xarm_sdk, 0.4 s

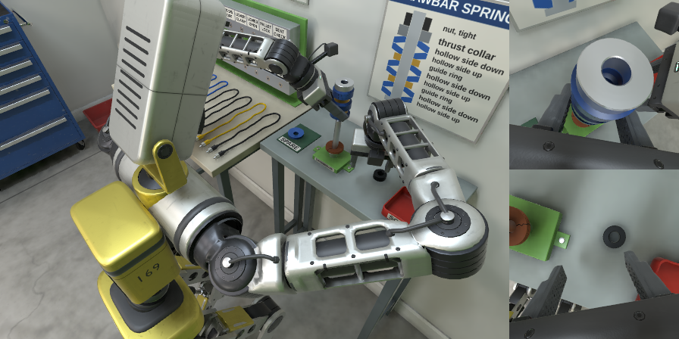R 497 -178 72, 25 15 -96, 53 -85 1, 72. L 508 -57 178, 52 -47 -71, -67 -74 0, 49. Base. Camera -76 -443 676, 42 55 -72, 75 -66 -7
right.set_servo_cartesian([496.9, -177.5, 71.5, 179.6, -16.8, 32.2])
right.set_gripper_position(556)
left.set_servo_cartesian([508.4, -56.6, 177.8, 179.7, -44.5, -41.8])
left.set_gripper_position(379)
base.move(0.0, 0.0, 0.0)

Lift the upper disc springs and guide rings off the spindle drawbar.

right.set_servo_cartesian([465.7, -130.1, 74.9, 179.6, -34.9, 28.3])
left.set_servo_cartesian([489.5, -19.7, 207.2, 179.6, -44.8, -39.7])
left.set_gripper_position(301)
base.move(-0.1, 0.0, 0.0)
